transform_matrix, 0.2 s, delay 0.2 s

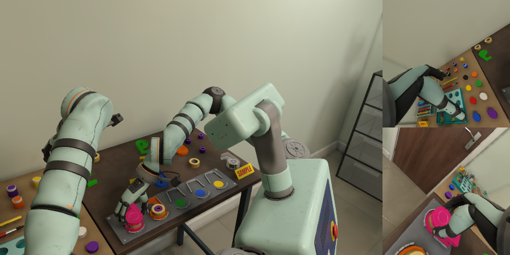R 488 89 46, 0 0 -100, 43 90 0, 44, tips 12 10 105, 18 67 105, 4 67 105. L 576 204 254, 0 0 -100, -100 0 0, 81, tips 13 10 103, 18 -89 104, 3 -90 105. Base. Camera 88 579 689, 38 -78 -49, -88 -47 6
right matrix: -0.904 0.427 0.000 0.488 0.427 0.904 -0.004 0.089 -0.001 -0.004 -1.000 0.046; gripper: 0.044; thumb: 0.012 0.010 0.105; index: 0.018 0.067 0.105; middle: 0.004 0.067 0.105
left matrix: 0.000 -1.000 -0.002 0.576 -1.000 0.000 0.000 0.204 0.000 0.002 -1.000 0.254; gripper: 0.081; thumb: 0.013 0.010 0.103; index: 0.018 -0.089 0.104; middle: 0.003 -0.090 0.105
base: 0.000 0.000 0.000

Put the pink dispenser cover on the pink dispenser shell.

right matrix: -0.902 0.432 0.001 0.489 0.432 0.902 -0.001 0.089 -0.001 -0.001 -1.000 0.036; gripper: 0.030; thumb: 0.014 0.028 0.103; index: 0.018 0.057 0.104; middle: 0.004 0.060 0.104
left matrix: 0.000 -1.000 -0.002 0.576 -1.000 0.000 0.002 0.204 -0.002 0.002 -1.000 0.254
